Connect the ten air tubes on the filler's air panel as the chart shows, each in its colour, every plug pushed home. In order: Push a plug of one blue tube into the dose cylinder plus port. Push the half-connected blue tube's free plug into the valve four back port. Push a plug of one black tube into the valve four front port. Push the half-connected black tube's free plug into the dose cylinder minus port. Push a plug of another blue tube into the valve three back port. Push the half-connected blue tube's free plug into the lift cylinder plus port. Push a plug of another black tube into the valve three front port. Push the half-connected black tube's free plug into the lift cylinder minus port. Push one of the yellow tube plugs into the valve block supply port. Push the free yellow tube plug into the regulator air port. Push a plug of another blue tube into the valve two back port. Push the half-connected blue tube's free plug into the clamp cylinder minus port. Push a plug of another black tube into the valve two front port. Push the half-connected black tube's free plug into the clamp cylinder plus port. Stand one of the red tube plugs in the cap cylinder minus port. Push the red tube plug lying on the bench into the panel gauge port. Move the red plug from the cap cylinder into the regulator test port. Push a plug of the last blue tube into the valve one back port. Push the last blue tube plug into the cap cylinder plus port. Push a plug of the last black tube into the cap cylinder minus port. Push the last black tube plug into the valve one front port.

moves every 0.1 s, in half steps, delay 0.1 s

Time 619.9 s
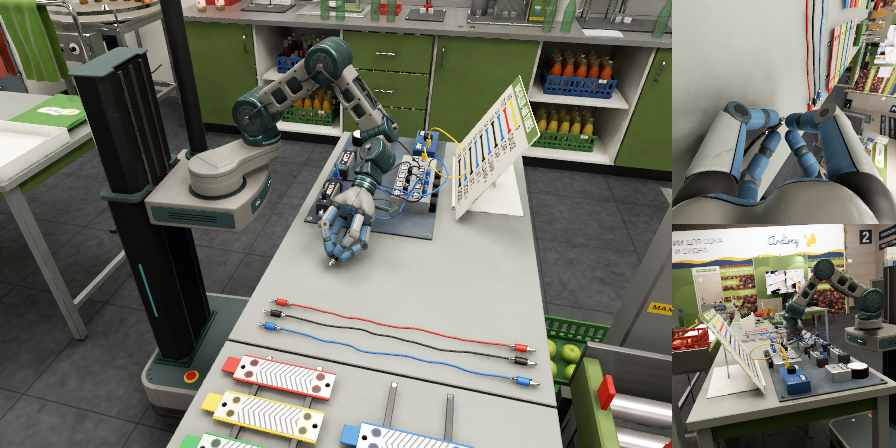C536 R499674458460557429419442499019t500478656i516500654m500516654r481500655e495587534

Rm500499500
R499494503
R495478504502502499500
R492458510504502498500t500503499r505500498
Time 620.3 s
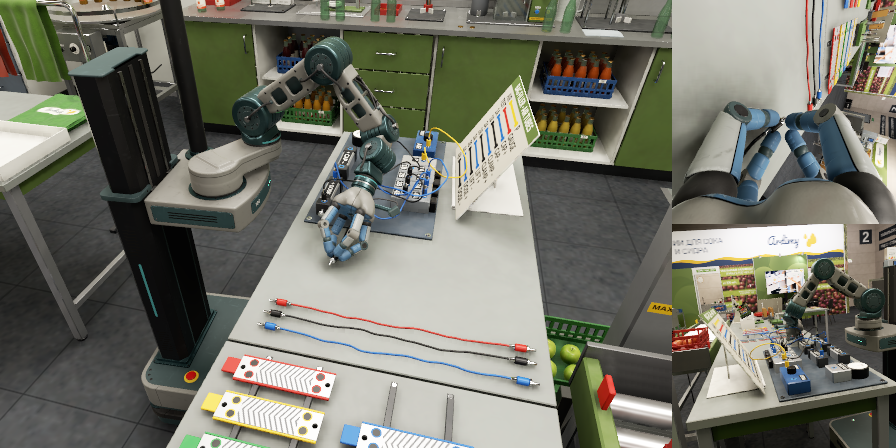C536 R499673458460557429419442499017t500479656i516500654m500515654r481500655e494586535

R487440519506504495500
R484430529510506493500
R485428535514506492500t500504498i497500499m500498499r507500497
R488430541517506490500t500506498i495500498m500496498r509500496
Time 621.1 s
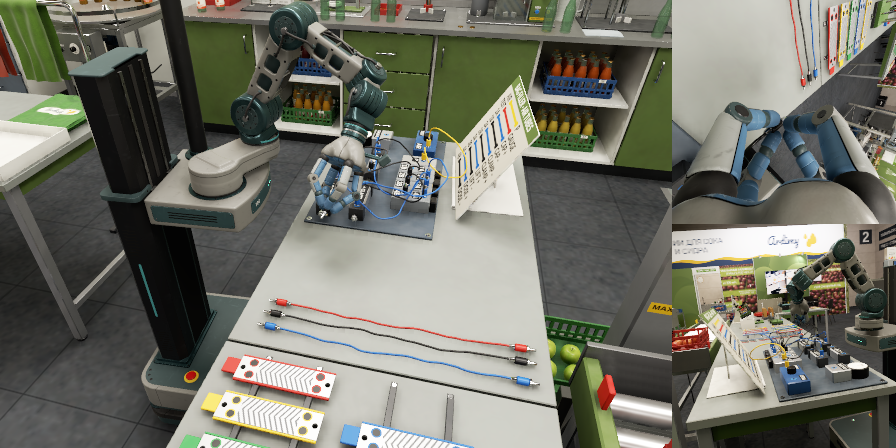C536 R494646474465577446411455493012t500480656i511500652m500511652r482500655e469566545

R502460558532504479500i494500497
R506470557532502479500m500494497
R509480553532502479500
R511486550532502479500
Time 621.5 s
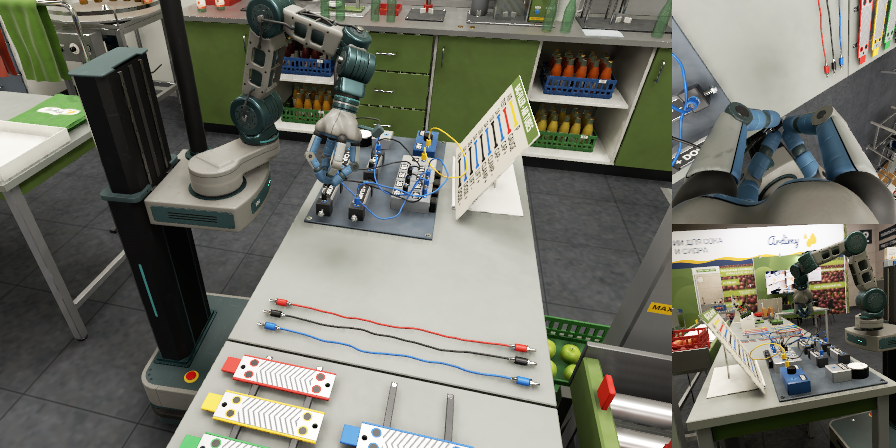C536 R495639487477591466405471486011t500480656i511500652m500510652r482500655e458563549

R511488550534500478500
R509490549533500476500
R511492548533500476500
R511494548534500478500
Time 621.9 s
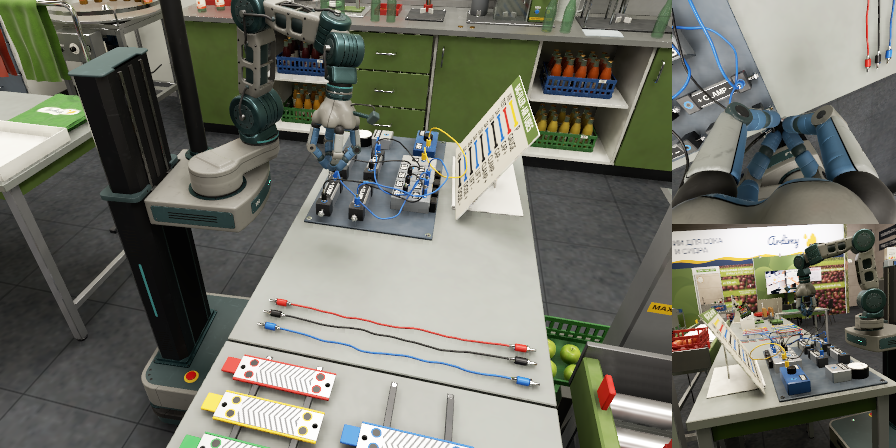C536 R497637498492599488402490482011t500480656i511500652m500510652r482500655e449561552

R511496550532500479500
R513498549531500477500
R518502551533500476500
R524508553535500475500
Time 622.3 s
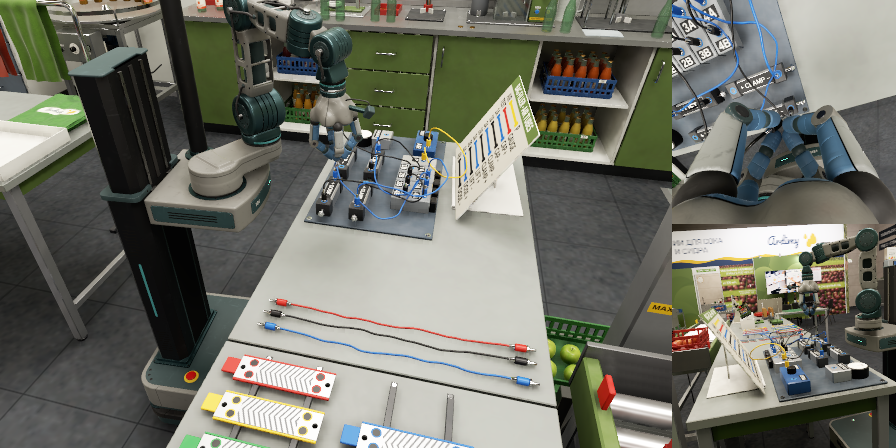C536 R500636509507599510402509481011t500480656i511500652m500510652r482500655e448561553

R533516553536500477500
R537520553536502477500
R542530549536502477500
R543542542532500479500
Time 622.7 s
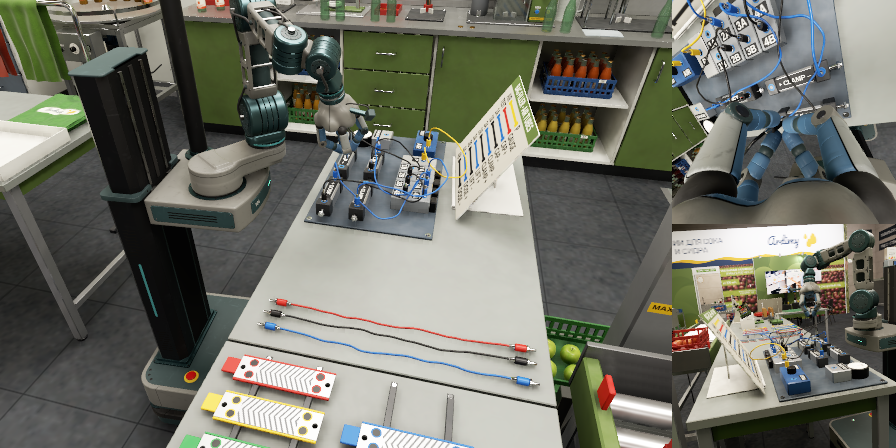C536 R509640523524590536405530487011t500480656i511500652m500510652r482500655e452561546

R543556531525500482500
R536566521518502487500
R527568512510502493500e517516460
R520564504505500496500
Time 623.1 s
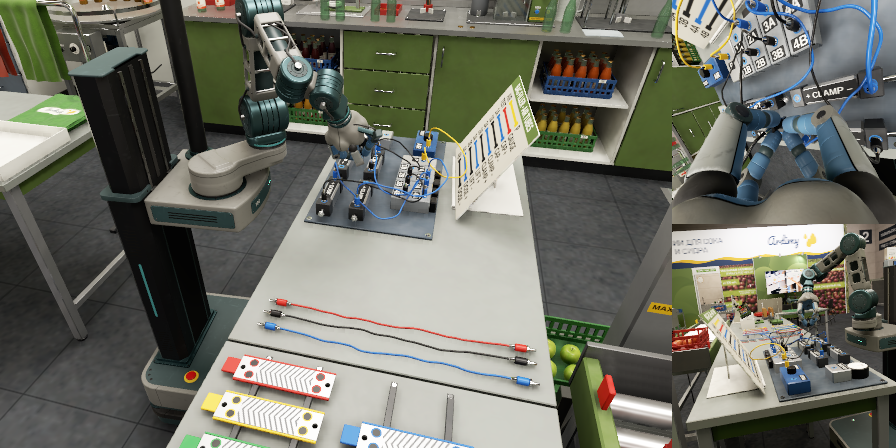C536 R516651528531583547408539492011t500480656i511500652m500510652r482500655e457563536

R510550502
R506536499
R502518499
Rt500508497i496500498m500496498r512500494
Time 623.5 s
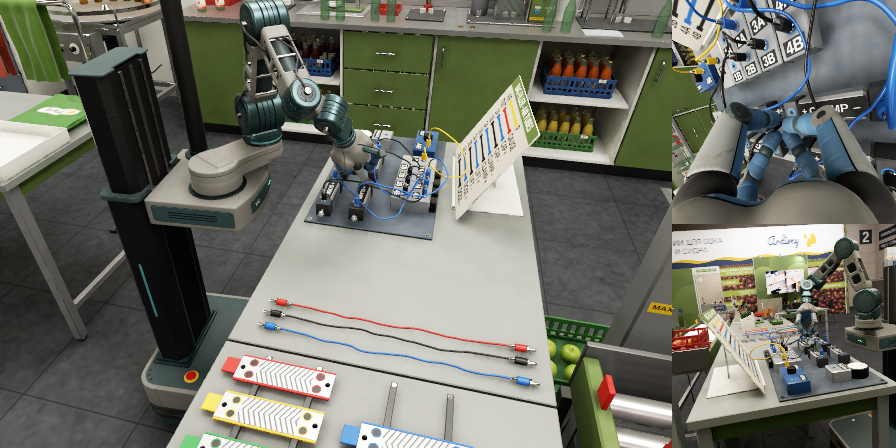C536 R518661529532582548409540492011t500480656i511500652m500510652r482500655e459565532

R500500500t500504499i502500501m500502501r507500497
Rt500503499i503500502m500503502r505500498
hold
hold
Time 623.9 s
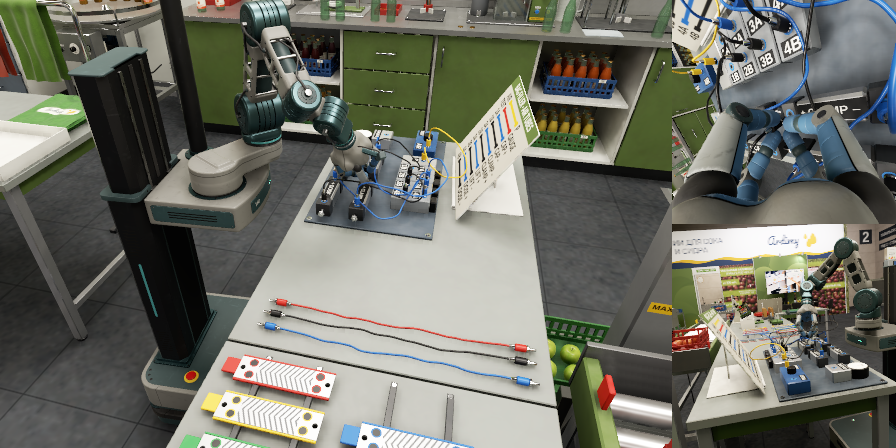C536 R518661529532582548409540492014t500480656i513500653m500512653r481500656e459565533

R499504498m500499500r507500497
R499508498t500505498i499500499
R501510497
R501512497
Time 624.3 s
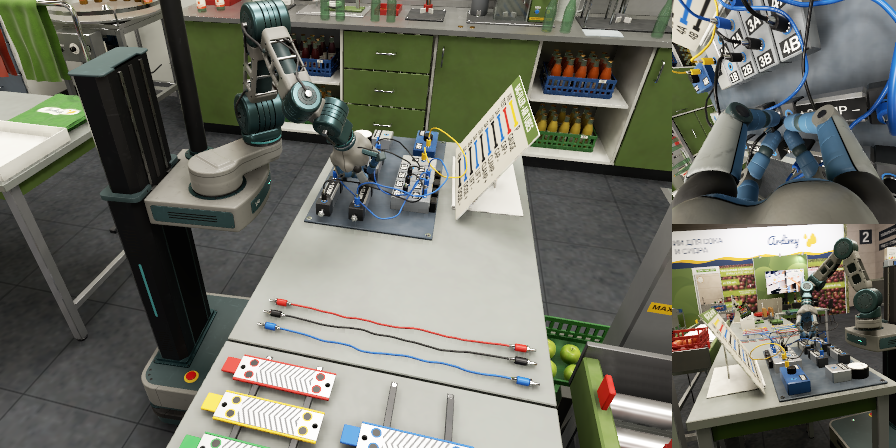C536 R518662528532582548409540492014t500480656i513500654m500512654r481500656e459565532

R499510498i499500500
R500508500
hold
hold
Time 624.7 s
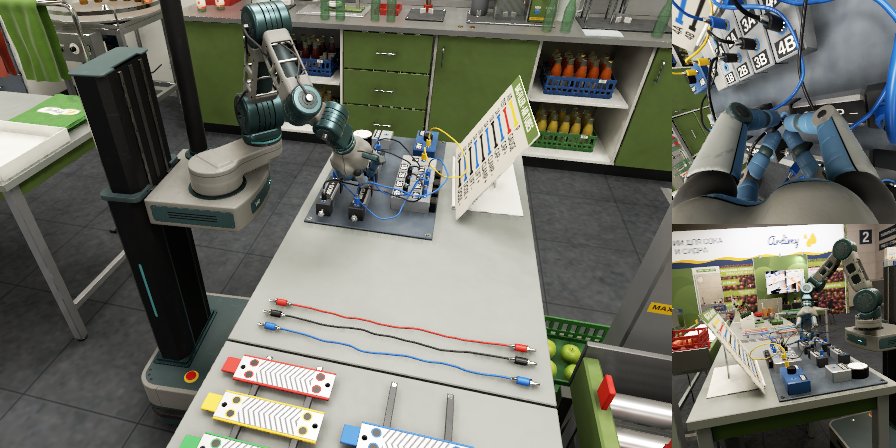C536 R518664528532582548409540492013t500480656i513500654m500512654r481500656e460566531

hold
R500502500
R500504500
R500504500
R500504500
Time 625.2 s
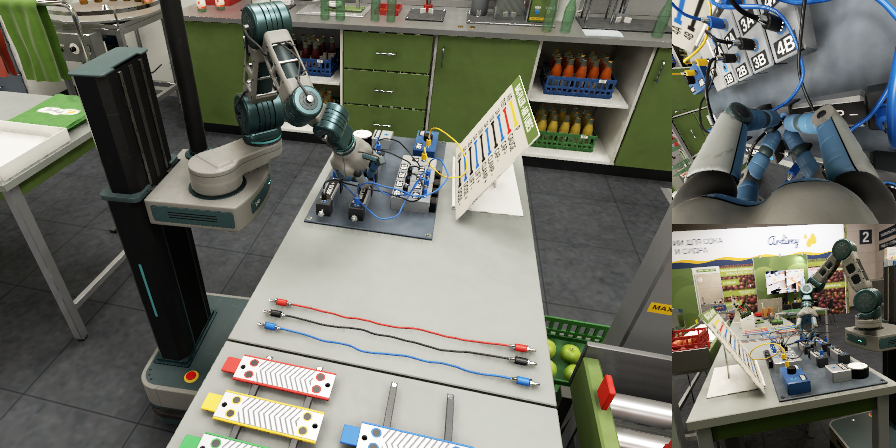C536 R518665528532582548409540492013t500480656i513500654m500512654r481500656e460566531

hold
R500502500
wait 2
R500502500
R500504500t500505498i498500499m500498499r509500496
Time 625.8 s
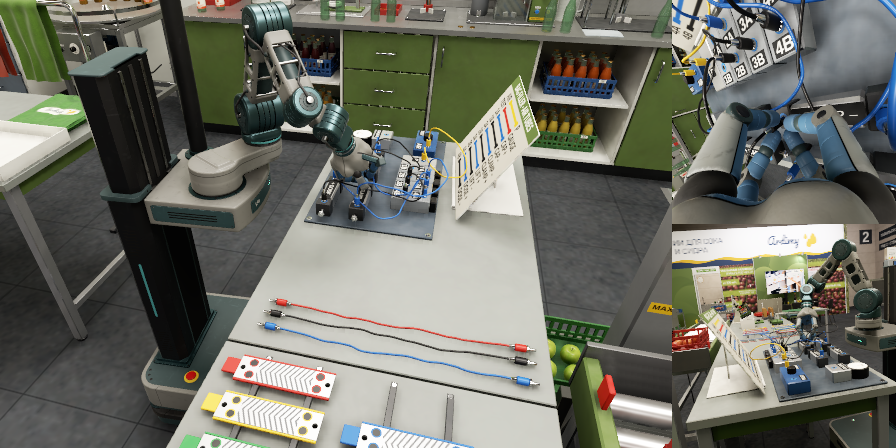C536 R518665528532582548409540492013t500480656i513500654m500512654r481500656e460566531

R500506500t500507497i496500498m500496498r511500495
Rt500508497i494500497m500494497r513500494
Rt500510496i493500496m500492496r515500493
Rt500511495i491500495m500491495r517500491
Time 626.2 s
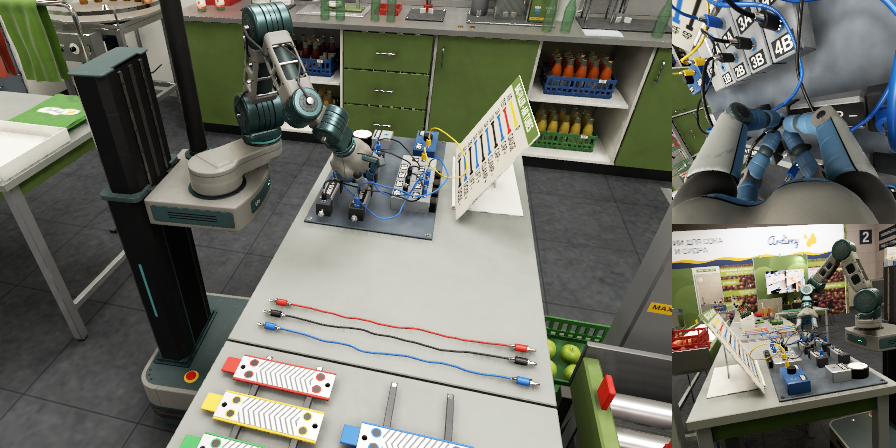C536 R518666528532582548409541492011t500481656i511500653m500511653r482500656e460566530

Rt500512494i489500494m500489494r519500490
hold
hold
R501506502t500518490i482500488m500482487r527500483
R503508503t500520489i479500485m500479485r530500480
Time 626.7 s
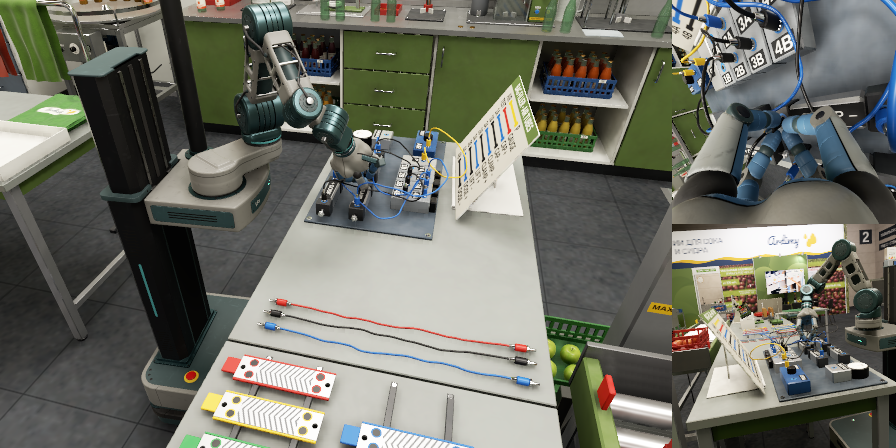C536 R518666528532582548409541492009t500481656i510500652m500509653r482500656e461566530

R503508503i479500485r531500480
R503508503496500502500m500479485
R502504505488500508500
R504502505479500516500m500480485
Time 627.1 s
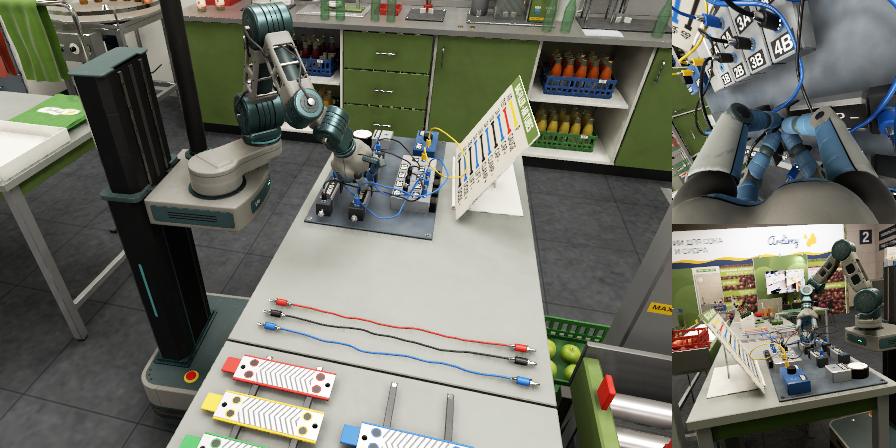C536 R518666529531583547409540491008t500482655i509500652m500508652r483500655e460566532

R504498505473502519500t500514493i487500491m500487491r522500487
R502494505473502519500t500504499i501500501m500501501r507500497
R502494505473500519500t500497502i511500505m500512505r496500502
R504492505475500518500t500496502i512500505m500513505r495500502
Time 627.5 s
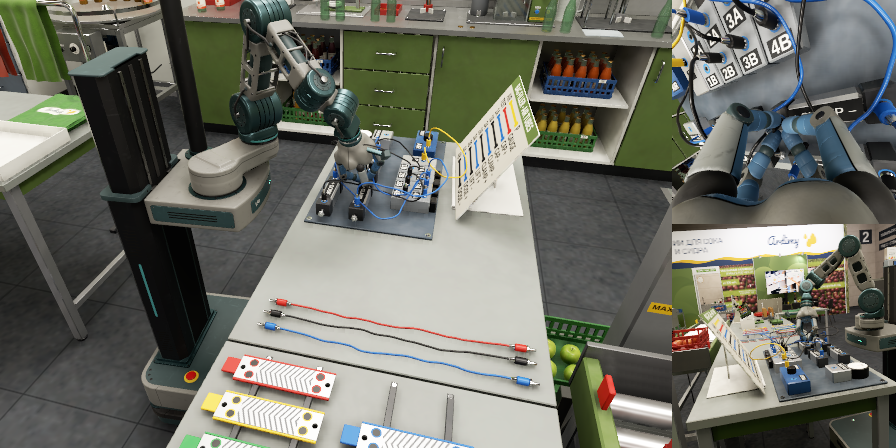C536 R518666529520593531404526486010t500481656i511500653m500510653r482500656e458564542

R502494504483500512500r495500502
R502498504t500498501r496500501
hold
Ri496500500m500496500r499500500
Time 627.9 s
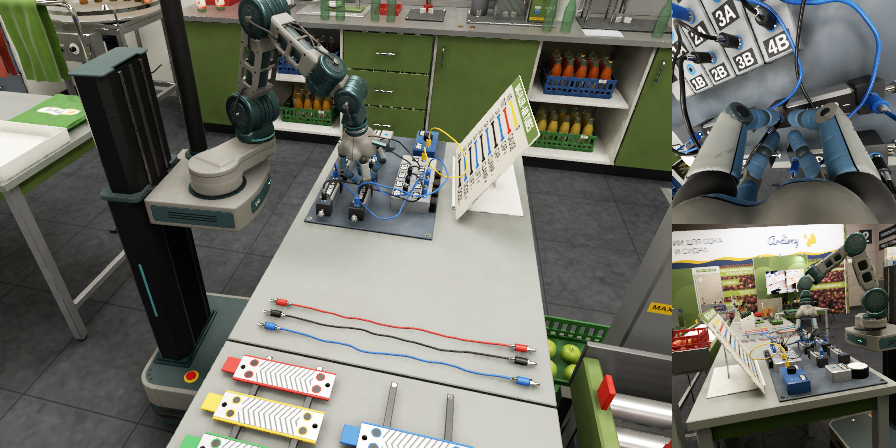C536 R518665529514597522403518483025t500477658i521500657m500521657r477500658e457564545

Rr501500499
Rt500501499
Rt500506497i495500497m500495497r508500496
Rt500515493i483500490m500482490r521500490
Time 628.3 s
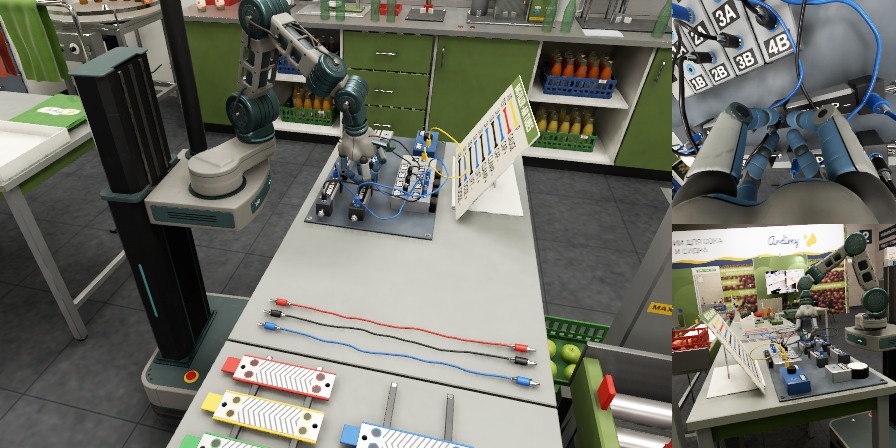C536 R518665529514597522403518483021t500478658i518500657m500518657r477500657e457564545

Rt500522488i472500481m500472481r532500481
Rt500522487i473500481m500473481r533500479
R500504500t500521488i478500484m500478484
R500508500i479500485m500479485
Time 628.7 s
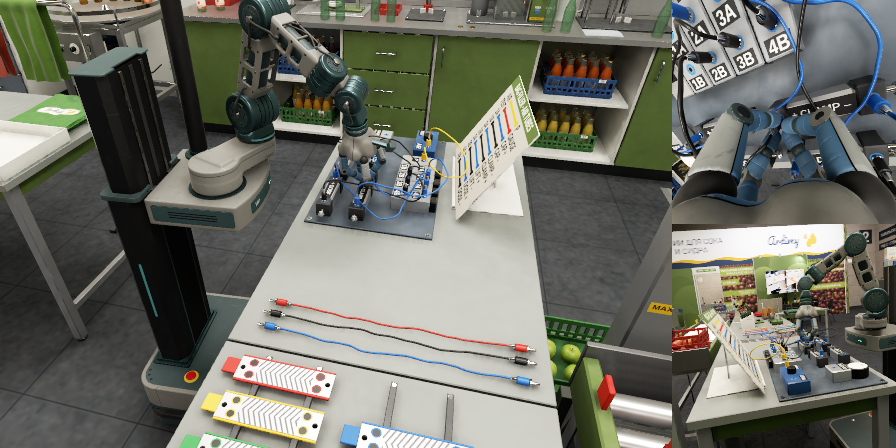C536 R518665530514597522403518483008t500482655i509500652m500509652r481500656e458564545

R500510500
R500514500
R500516500
R500518500
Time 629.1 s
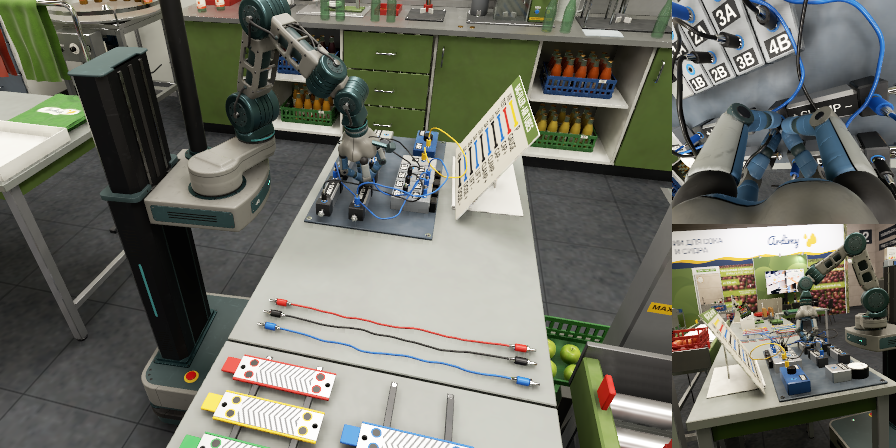C536 R519666530515596522403518483008t500482655i509500652m500509652r482500656e458564545

R500520500
R499516503
R498514501
hold
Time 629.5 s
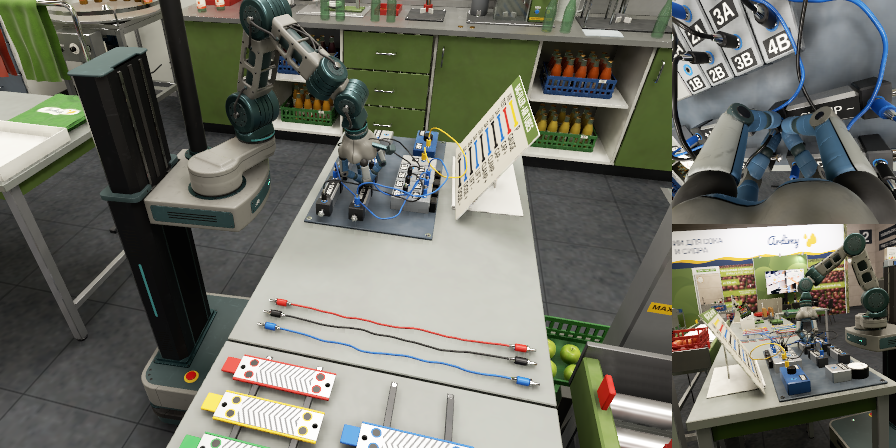C536 R519667530515596522403519483008t500482655i509500652m500509652r482500655e458564545

hold
R498508501t500518490i481500487m500481487r529500482
R498504501t500518491i482500488m500482488r527500484
R498504501t500513494i489500493m500489493r520500489
Rt500503499i503500501m500503501r506500497
Rt500496501i513500505m500513505r496500501
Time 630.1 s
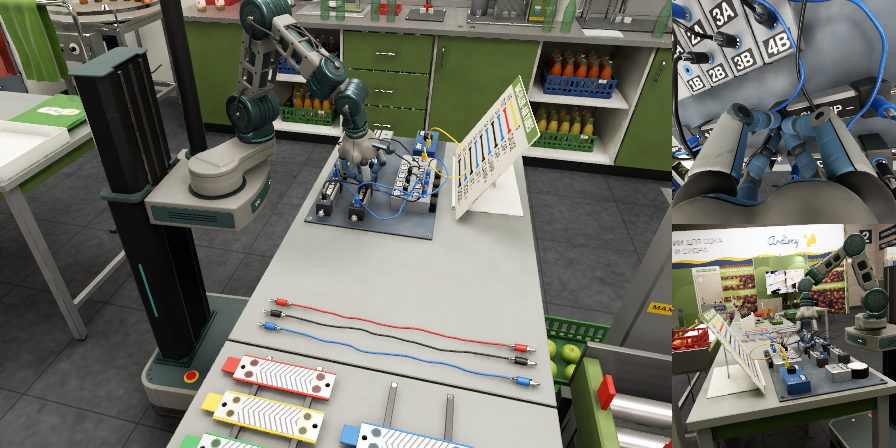C536 R519667530514596522403518483009t500481656i509500652m500509652r481500656e458564545

Rt500495502i514500505m500514505r495500502
Rt500495502r495500502
R501498502498498501500t500493501i509500502m500509502r493500502
R500482500495490502500i507500501r493500501
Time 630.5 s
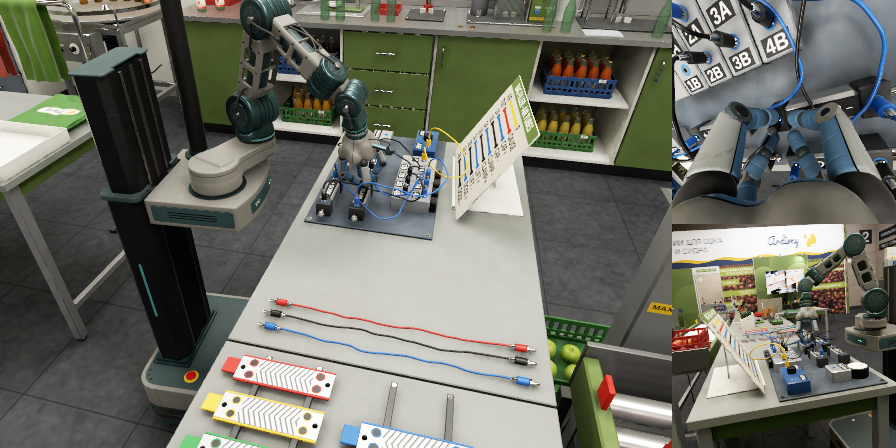C536 R518667530514597522403518483028t500476658i521500657m500522657r477500657e458564545

R498470501490482507500t500497499r494500500
R493466503486474508500t500500499i502500500r496500500
R490468507484470509500t500501500r500500499
R484466509484470507500r502500500
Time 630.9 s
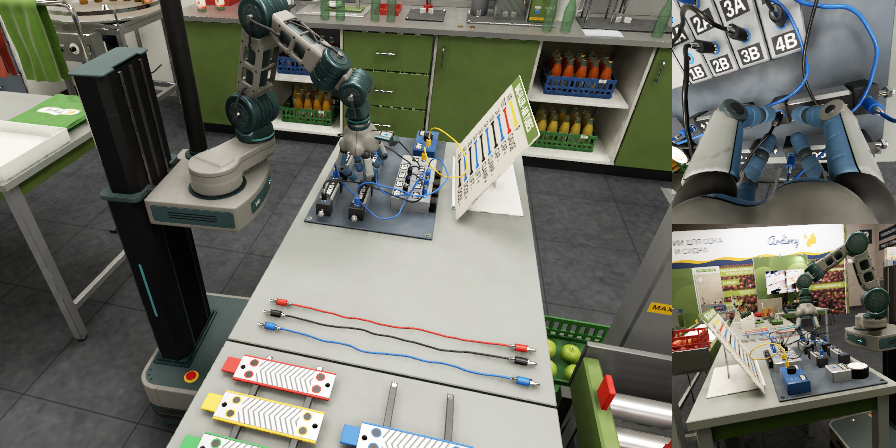C536 R517661530507599515406512468036t500472657i527500657m500527658r470500658e456563549

R481464511484472507500
R477456508487480506500r502500500
R476446504491490504500
R478442501495494502500
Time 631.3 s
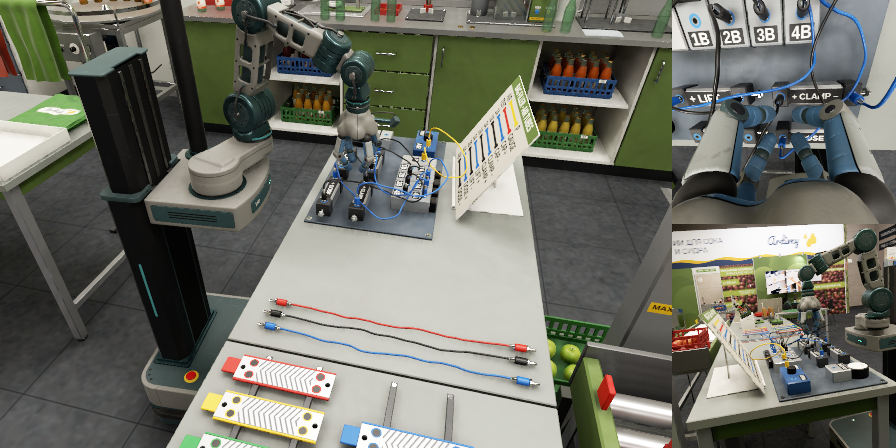C536 R513652531501600506413504451036t500472658i527500657m500527658r472500658e449561555

R481442497
R486448493498498501500
R489458494
R492476497
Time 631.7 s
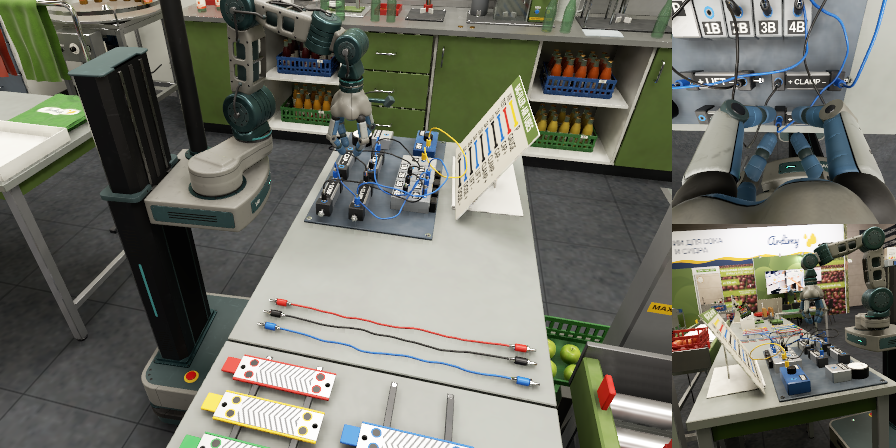C536 R509640531501600503414503449035t500472658i527500657m500527658r473500658e443561557

R497492499
hold
hold
hold
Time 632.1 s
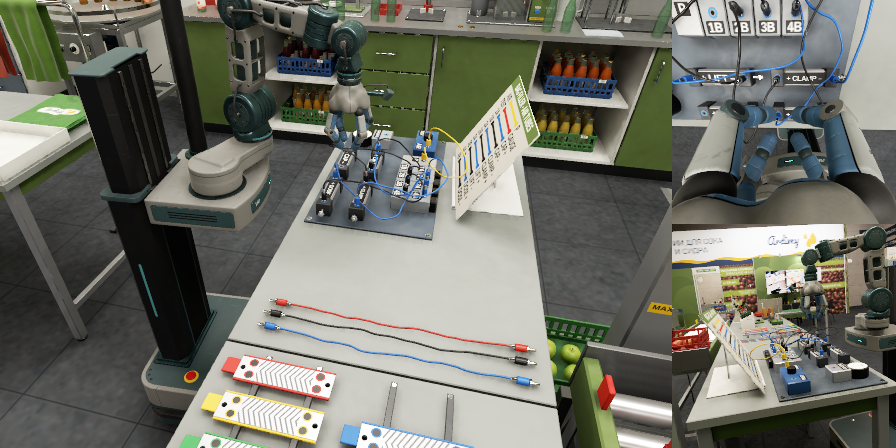C536 R508638531501600503414502449035t500472658i527500657m500527658r473500658e443561557

hold
hold
R489488485
R475474465502500499500
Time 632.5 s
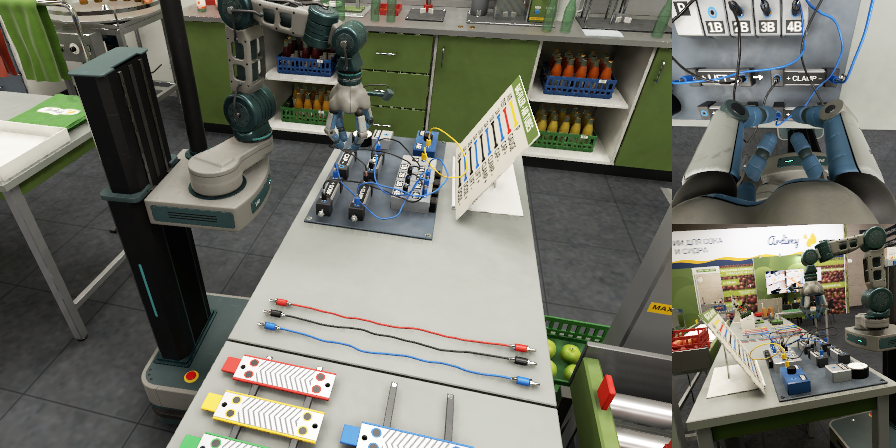C536 R508637529501600503414502449035t500472658i527500657m500527658r473500658e443561557

R464470439504500500500
R456474417506500499500
R459482400
R468488389
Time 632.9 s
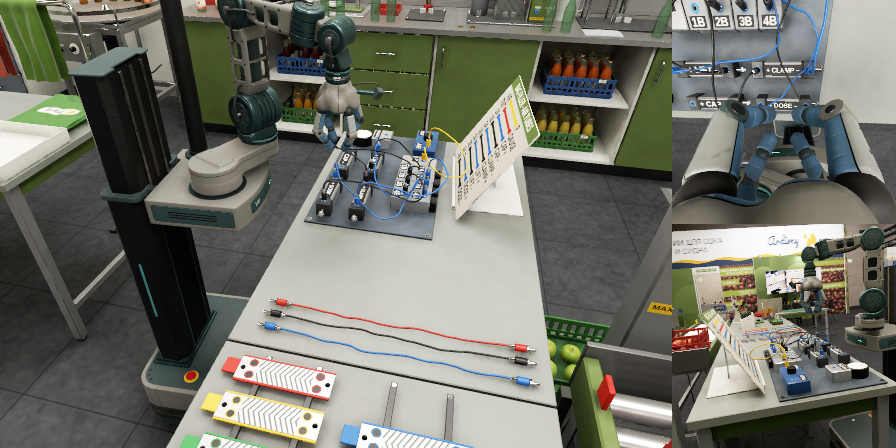C536 R500632513502600507414505449035t500472658i527500657m500527658r473500658e445561555

R483496385496500502500
R498502383491500504500
R515506386485500505500
R529512388480500505500e553514441
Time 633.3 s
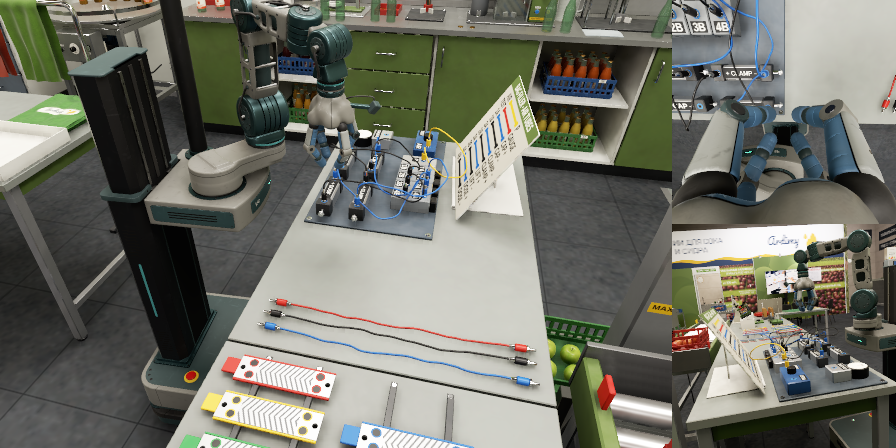C536 R499632488500600502414501449035t500472658i527500657m500527658r473500658e454561544

R542516393478494505500e559522441
R551520398478486505500
R562522404476474504500
R567522404475462503500
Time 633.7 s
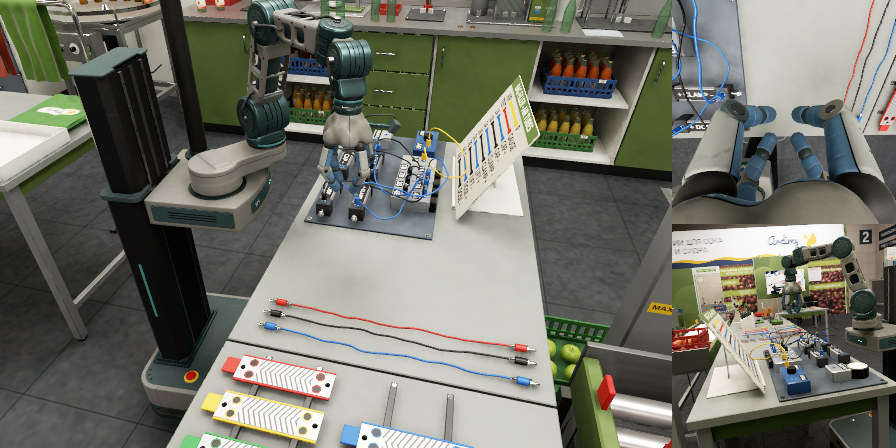C536 R509636465498599487420490441035t500472658i527500657m500527658r473500658e467565530

R571522409474454501500
R574522412473452499500
R577522413474450496500
R578522415474448492500
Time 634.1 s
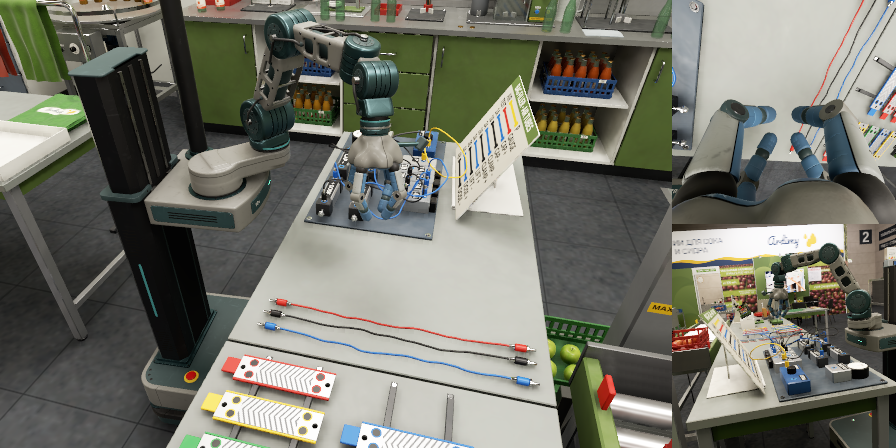C536 R524640445505595471445478420035t500472658i527500657m500527658r473500658e477570520

R579522416474446490500
R580522418475446487500
R581522417476446486500
R580522414479446483500
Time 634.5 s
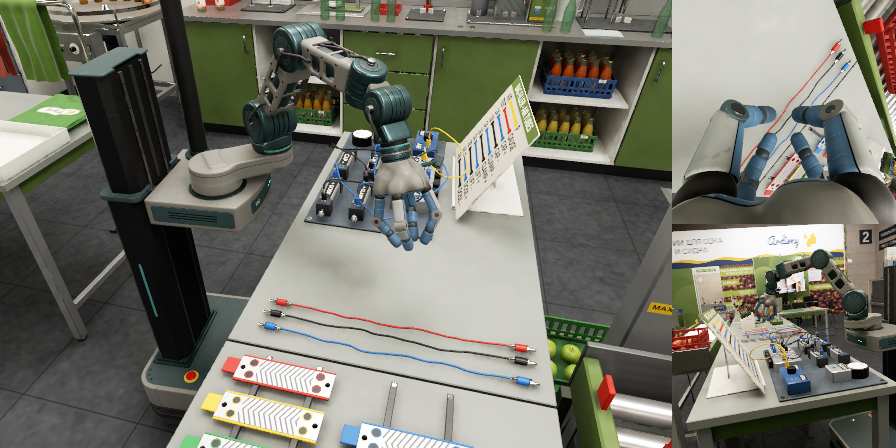C536 R541645427525589461476467409035t500472658i527500657m500527658r473500658e481575508

R580522414480446480500
R581522416481448478500e511548407
R580520414483448477500e510560395
R580522414485448476500
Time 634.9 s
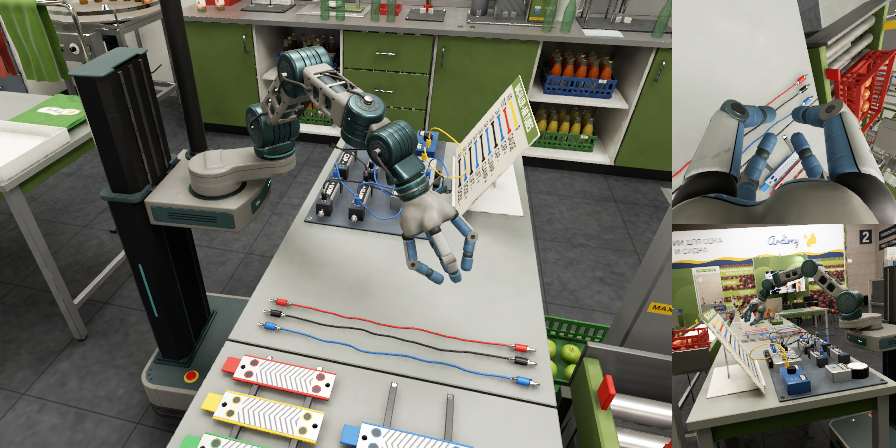C536 R559650408551579465506456410035t500472658i527500657m500527658r473500658e484585488

R574524412489450474500
R568524417490456474500
R558522428490468474500
R551522442491480475500
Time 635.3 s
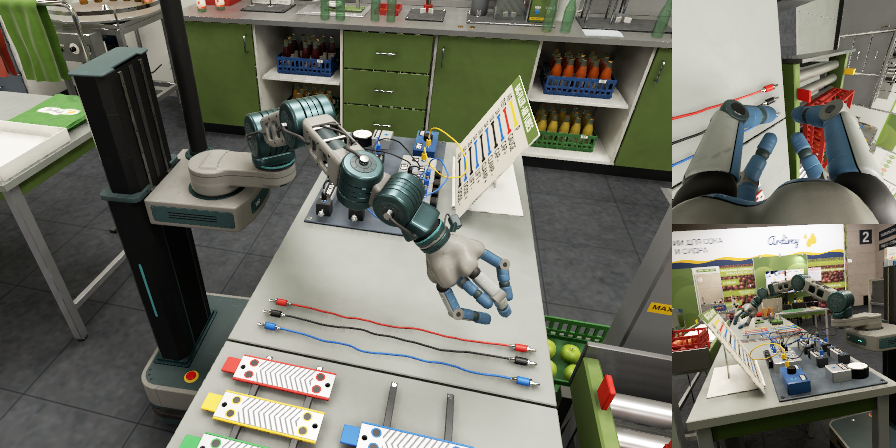C536 R573654390571567478524447419035t500472658i527500657m500527658r473500658e486601460

R541524460495490478500
R529526472497496484500
R517516488498500490500
hold
